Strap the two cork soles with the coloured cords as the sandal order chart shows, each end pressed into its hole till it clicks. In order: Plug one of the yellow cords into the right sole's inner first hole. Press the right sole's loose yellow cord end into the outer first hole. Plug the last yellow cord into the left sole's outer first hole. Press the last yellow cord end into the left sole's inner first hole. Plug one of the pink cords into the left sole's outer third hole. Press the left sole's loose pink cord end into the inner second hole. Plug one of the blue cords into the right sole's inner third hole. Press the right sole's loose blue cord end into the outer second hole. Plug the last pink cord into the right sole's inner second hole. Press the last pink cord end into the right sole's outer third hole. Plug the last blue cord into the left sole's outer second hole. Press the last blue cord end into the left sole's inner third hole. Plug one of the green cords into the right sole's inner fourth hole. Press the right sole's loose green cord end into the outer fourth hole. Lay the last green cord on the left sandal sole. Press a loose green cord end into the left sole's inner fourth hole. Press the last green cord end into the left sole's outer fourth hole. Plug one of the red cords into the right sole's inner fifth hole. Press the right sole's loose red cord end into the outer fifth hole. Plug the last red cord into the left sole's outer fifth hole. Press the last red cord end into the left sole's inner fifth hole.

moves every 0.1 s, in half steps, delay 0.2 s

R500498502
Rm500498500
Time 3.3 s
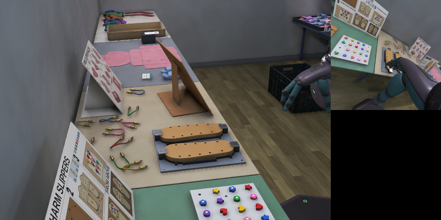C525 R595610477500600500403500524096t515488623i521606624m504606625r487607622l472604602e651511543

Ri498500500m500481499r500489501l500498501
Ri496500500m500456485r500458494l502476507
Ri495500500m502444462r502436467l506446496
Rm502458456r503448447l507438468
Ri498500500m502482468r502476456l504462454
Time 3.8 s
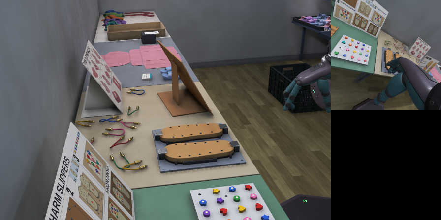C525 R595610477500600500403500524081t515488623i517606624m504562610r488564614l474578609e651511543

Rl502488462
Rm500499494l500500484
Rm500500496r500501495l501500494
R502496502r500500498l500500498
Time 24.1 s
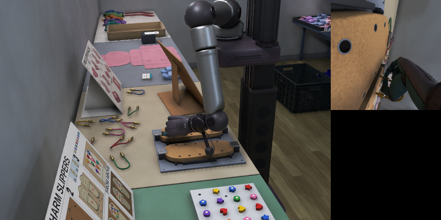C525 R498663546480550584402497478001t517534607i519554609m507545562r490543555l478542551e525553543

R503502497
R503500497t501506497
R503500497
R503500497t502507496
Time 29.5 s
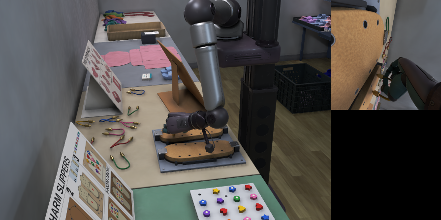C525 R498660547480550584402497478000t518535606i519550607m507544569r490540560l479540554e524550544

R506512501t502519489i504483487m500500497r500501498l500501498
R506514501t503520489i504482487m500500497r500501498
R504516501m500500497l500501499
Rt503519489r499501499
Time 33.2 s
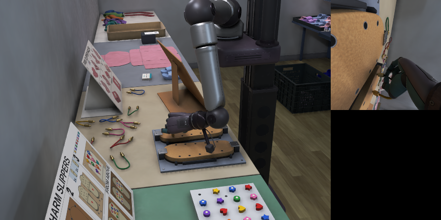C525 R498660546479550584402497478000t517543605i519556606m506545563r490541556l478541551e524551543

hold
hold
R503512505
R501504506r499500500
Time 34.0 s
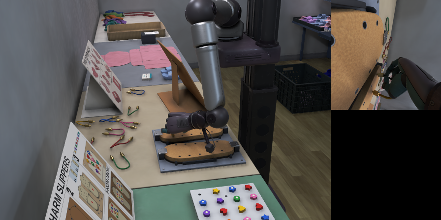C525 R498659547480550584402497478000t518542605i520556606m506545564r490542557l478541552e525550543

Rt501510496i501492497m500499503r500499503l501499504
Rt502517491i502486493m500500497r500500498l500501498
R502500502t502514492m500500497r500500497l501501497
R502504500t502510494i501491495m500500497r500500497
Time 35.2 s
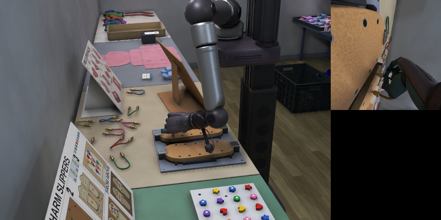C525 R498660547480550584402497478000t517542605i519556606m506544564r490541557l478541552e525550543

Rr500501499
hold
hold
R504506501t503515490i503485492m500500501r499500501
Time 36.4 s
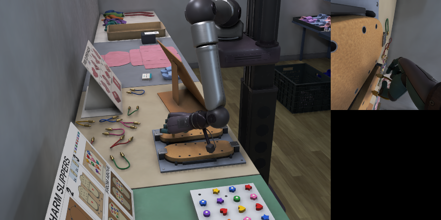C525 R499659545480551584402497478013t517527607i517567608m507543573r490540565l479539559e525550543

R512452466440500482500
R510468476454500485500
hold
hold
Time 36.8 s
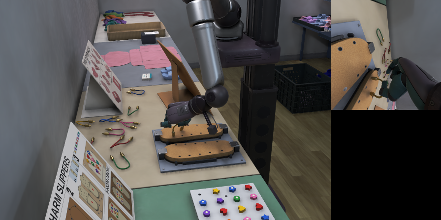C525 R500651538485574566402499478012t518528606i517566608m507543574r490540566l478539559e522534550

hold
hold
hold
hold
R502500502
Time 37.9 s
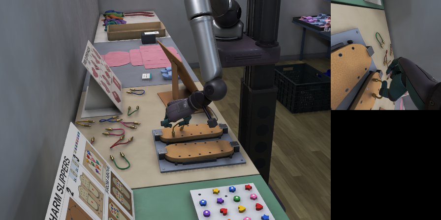C525 R501651537487579560402500478012t518528606i517566608m507543574r490540566l478539559e520530553

R489494520506518501500
hold
hold
hold
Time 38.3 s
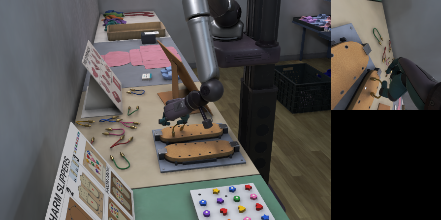C525 R499650539492577563401501486012t518528606i517566608m507543574r490540566l478539559e519530553

hold
R499524514
R498546526t500504500i501496500
R498554534t500504499i501496499m500500499r500500499
R499544533t500503500i500497500m499500500r500501500e501532486
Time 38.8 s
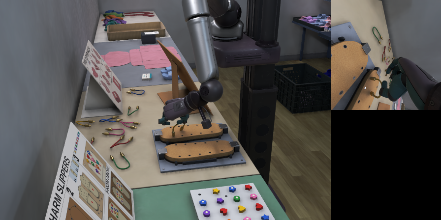C525 R499652540492577564401500487012t518528606i517566608m507543574r490540566l478539559e518533552

R498530526t500504499i500496498m500500499r500500499l501500499
R500518518t500501501i500500501m500500501r500500501l501500500
R500510510t500502499i501496499m500500499r500500499l500500499
R501504506t500498501i500501501m500500501r500500501l500500501
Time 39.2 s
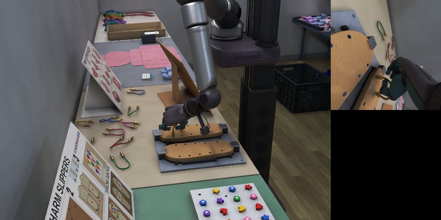C525 R498659545492577564401500487005t518532606i518562607m506543574r490540566l479539559e518536551

hold
Rt500503501i500496501
Ri500495500
Rt500505500
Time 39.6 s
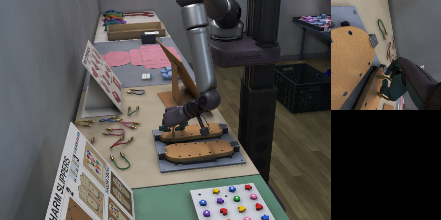C525 R498660546492577564401500487006t518532606i518562607m506543574r490540566l479539560e518537551

Ri501495500
Ri501495500
Rt500501500i501495500
Rt500500498i500497498r500500499
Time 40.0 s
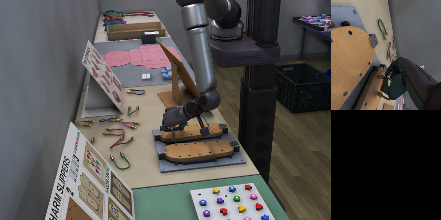C525 R498660546492577564401500487000t518537607i519555608m506543574r490540567l479539560e518537551

Rt500503497i500495497m500500498r500500498l500501498
Rt500504498m500500497r500500497
R501502504i501495498m500500497r500500497l501500497
R501506506t500505498m500500497r500500497l500500498
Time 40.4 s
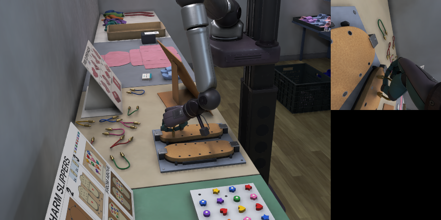C525 R498660546492577564401500487000t518536606i519553608m506543574r490540566l479539559e518537551

R503508507i501494497m500500497r500500497l500500498
R503510507t500506497m500500497l500501498
R505510505t501507497i502493496r500501498
R505512503i502492496m500501498
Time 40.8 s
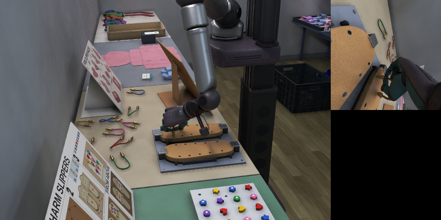C525 R498660546492577564401500487000t517536606i519554608m507543570r490540562l478539556e518537551

R507512504t501508497
R507514504t501509496i500490495
R508512502
R508512500t502510495i500489494
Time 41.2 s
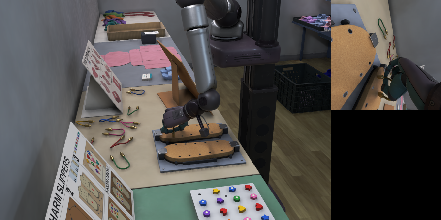C525 R498661547492577564401500487000t517536606i521554608m507544568r490541560l479540555e518538550

Rl500500499
R508512502t502511494i501488493
Rr500501499
hold
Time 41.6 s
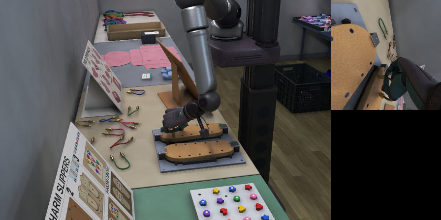C525 R498662546492577564401500487000t516537605i519554608m507544567r490541560l479540555e518539550

Rt503512494i503487492m500500499
hold
R506506501t503511494i503488492
R502502502t502505497i501495496m500500502r500500502l500500502
R502498502t501494501i499508499r500498504
R500496500t501492500i498512500m500498505r500499503l501498503
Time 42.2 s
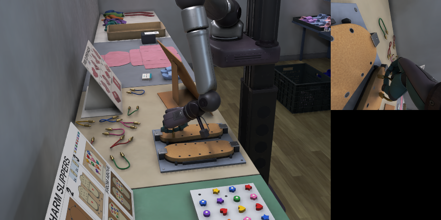C525 R498662547492577564401500487000t516537605i519554608m507545567r490542560l478540554e518539550

R501488494t501490501i498513500m500498506r500500502l501498503
R503478486i499507501m500500505r500500502l501499503
R506462475t500497501i500502500
R507444463r500500502
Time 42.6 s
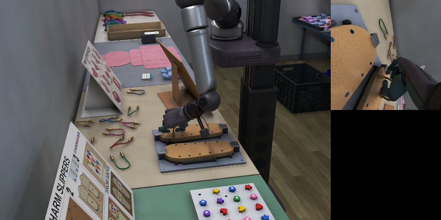C525 R498661545492577564401500487012t517528606i517567607m507543573r490541564l479538558e518537551

R506444464i500499500r500500502
R505462477
hold
hold
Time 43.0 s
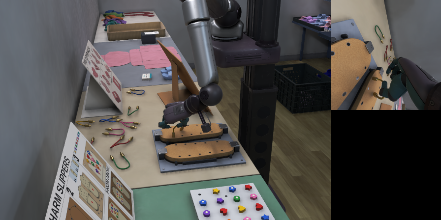C525 R499653540492577564401500487013t517527606i517566608m507544574r490541566l479539559e519532552

hold
R503498507499524504500
R504496509498550508500
R503496513498570510500
R505496513495576511500
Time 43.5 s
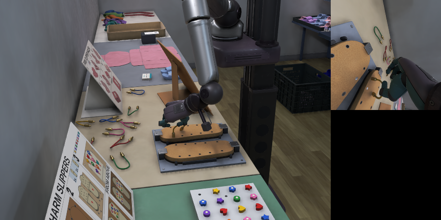C525 R499652540495577564400499493013t517527606i517566608m507544574r490541566l479539559e518534552

R505498513495576511500
R505498513495576511500e474528506
R505498513498576510500e473526508
R505496513498578510500
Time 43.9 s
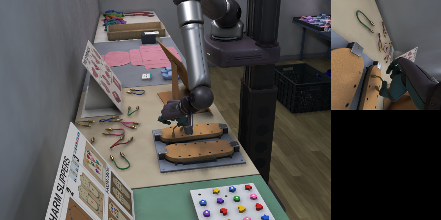C525 R501652541517579559407493536013t517527606i517566608m507544574r490541566l479539559e513538553

R507496514498578510500
R505496513496578509500
R505498513495576511500
R505498513495576511500
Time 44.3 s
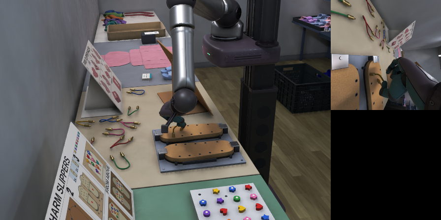C525 R502652543534581547429490569013t517527606i517566608m507544574r490541566l479539559e509541555

R507498516498576510500e441512550
R507498516496578509500e424516571
R507498516496578509500e411522592
R507496516495576511500e410526605
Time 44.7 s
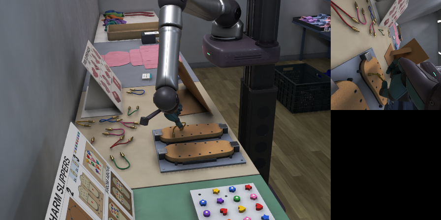C525 R504652544547585524472488595013t517527606i517566608m507544574r490541566l479539559e498543564

R507496516496576509500e414530616
R508498518496576509500e422528626
R506496520496578509500e428534633
R507496522495578511500e439530640
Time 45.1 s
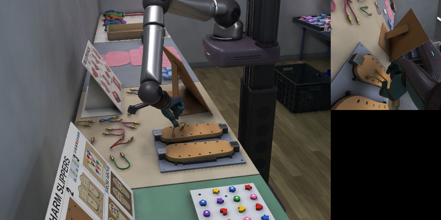C525 R505652545547588501517490598013t517527606i517566608m507544574r490541566l479539559e484547583

R509496525495578511500e451528643
R512496529495576511500e464518638
R515496540496576509500e476508648
R518494547496572509500e487502645
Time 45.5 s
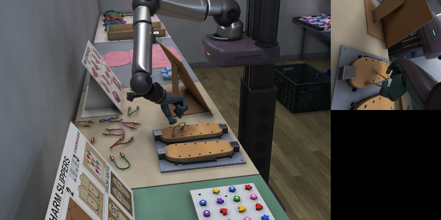C525 R505652548536591480559495581013t517527606i517566608m507544574r490541566l479539559e475551606

R515496540497552505500
R509496523497528503500
R505498507
hold
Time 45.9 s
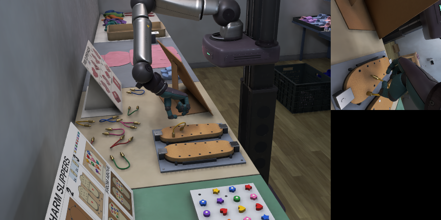C525 R507651554521592467585500553013t517527606i517566608m507544574r490541566l479539559e473551625

hold
hold
R504514501502502500500
R504528499502504500500
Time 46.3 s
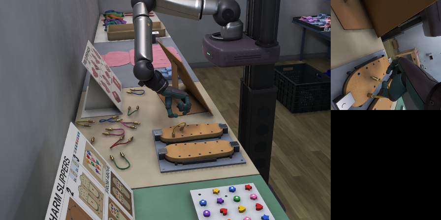C525 R507651554520592466586500552013t517527606i517566608m507544574r490541566l479539559e473551626

R507540497504504501500
R507542495502504502500
R508542494
R508540494
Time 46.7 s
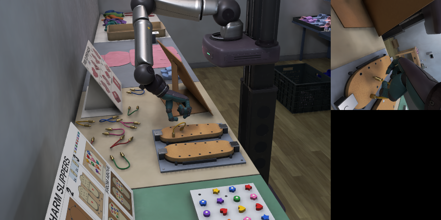C525 R508656554520592467587500550013t517527606i517566608m507544574r490541566l479539559e473553624

R508534494
R505526495
R505518497
R502512498
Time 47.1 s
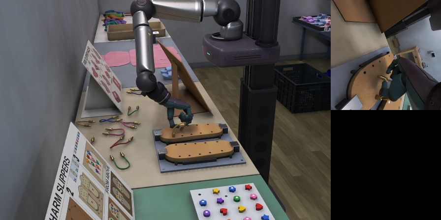C525 R509662552519593467587500549013t517527606i517566608m507544574r490541566l479539559e472558621

hold
R502502500
hold
Rt500505500i500495500
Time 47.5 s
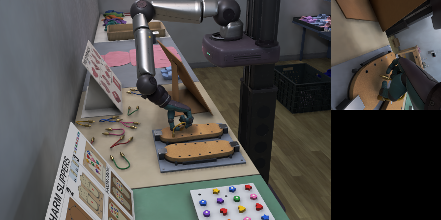C525 R509665552518593467587500549013t517527606i517566608m507544574r490541566l479539559e472560620

hold
Ri500495500
Rt500502500i500495500
Ri500495500
Rt500498500i500495500
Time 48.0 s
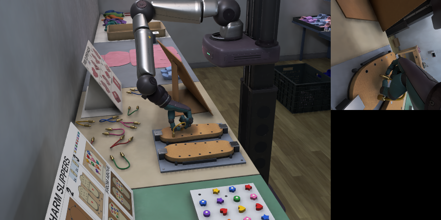C525 R509665552518593467587500549006t517532606i518562608m507544574r490541566l479539559e472560620

Rt500496500i500495500
Rt501502499i501497499
Rt501510496i502493495m500500498r500500497l500501498
Rt502517492i503488491m500500497l500500497
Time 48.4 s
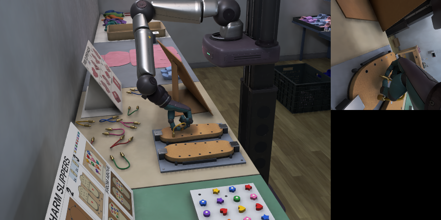C525 R509665552518593467587500549005t517530607i519556608m507544574r490541566l479539559e472560620

Rt502516491i503487490m500500497
Rt502516492i503485491m500500497r500500497l501500498
Rm500500497l501501498
Rm500500497r500500497l501501498
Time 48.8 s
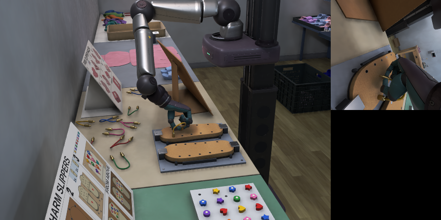C525 R509665552518593467587500549000t518534605i519555607m507544571r490540563l479539556e472560620

Rm500500497r499500497l500500498
hold
Rm500500497r500501497l500500498
R502492502
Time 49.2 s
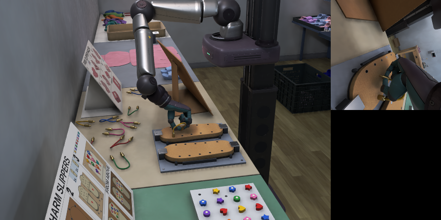C525 R509665552518593467587500549000t518535606i519555608m507544567r490540559l479540554e472560620

R499486504498500500500m500500497r500501498l500501498
R485474513485502493500
R470470524469504483500m500501498r499501498l500501499
R453480534454506475500
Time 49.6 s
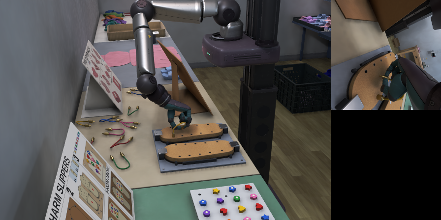C525 R508663552519592465587500549000t518535606i519555608m507544564r490541557l479540552e472559622

R451494536451506472500
R463502526463504481500
R482502514480502489500
hold
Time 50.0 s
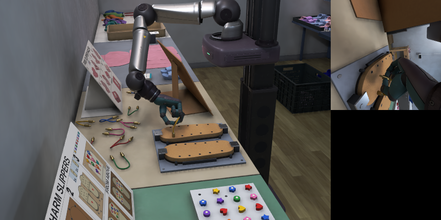C525 R502660556529578445589500546000t518535606i519555608m507545563r490542556l478541551e474566638

hold
hold
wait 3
R502500500
hold
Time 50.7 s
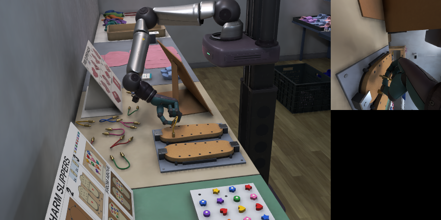C525 R501660557531574441589500546000t518535606i519555608m507545563r490542556l478541551e475571644

hold
R498500510485500493500
R496502519473500484500e526572557
R492506527462500477500e537596570
R491510529462500477500
R496510519473500484500
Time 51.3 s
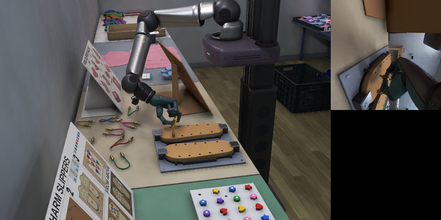C525 R500660559536564433589499546000t518535606i519555608m507545563r490542556l478541551e478579651

R498510510
R502508502495500497500
R500508502
R502506502
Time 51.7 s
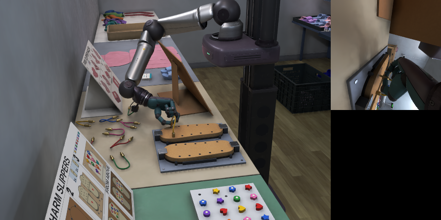C525 R499662561540553426589498546000t518535606i519555608m507545563r490542556l478541551e481587655

R500504502
R502504502
R499502504
R499502506
